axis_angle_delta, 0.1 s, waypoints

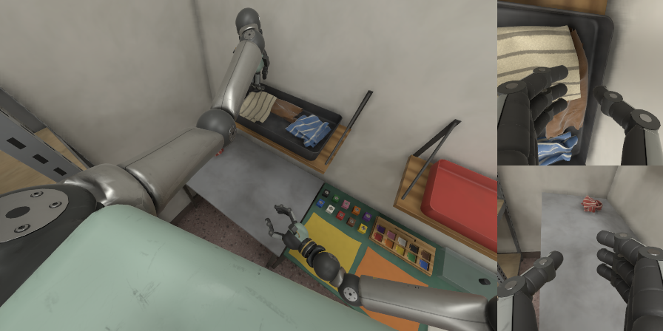R 387 31 231, 48 82 -30, 87 -42 26, 40, tips 0 -30 145, 23 28 147, 0 28 147, -23 28 147. L 818 263 504, 37 -9 -92, 90 -22 38, 30, tips 0 25 145, 23 -23 147, 0 -23 147, -23 -23 147. Base. Head 23 54. Camera 123 28 915, 53 23 -82, 39 -92 0

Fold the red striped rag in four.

right position: 0.0 0.0 -0.1; rotation: -0.35 0.90 0.27 0.2; gripper: 4.1; thumb: 0.0 -0.1 0.0; index: 0.0 0.0 0.0; middle: 0.0 0.0 0.0; ring: 0.0 0.0 0.0
left position: -1.9 0.6 0.4; rotation: 0.60 -0.33 -0.73 8.3; gripper: 4.0; thumb: 0.0 0.7 0.0; index: 0.0 -0.7 0.0; middle: 0.0 -0.6 0.0; ring: 0.0 -0.7 0.0
base: 0.0 0.0 0.0
head: -0.1 -0.1
